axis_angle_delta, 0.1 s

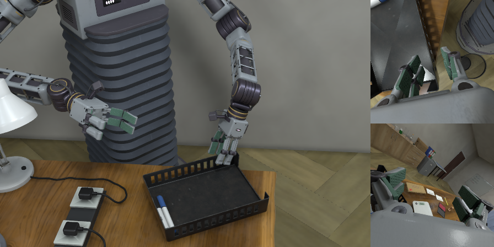R 575 -298 325, 96 25 -9, 27 -87 42, 112. L 578 43 60, -5 -40 -91, -96 27 -6, 50. Camera 1476 -696 1028, -67 45 -58, 58 81 -4

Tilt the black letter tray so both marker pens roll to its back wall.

right position: 0.0 0.0 0.0; rotation: -0.73 -0.66 -0.14 0.1
left position: 0.3 1.8 4.2; rotation: 0.43 0.56 -0.71 0.2
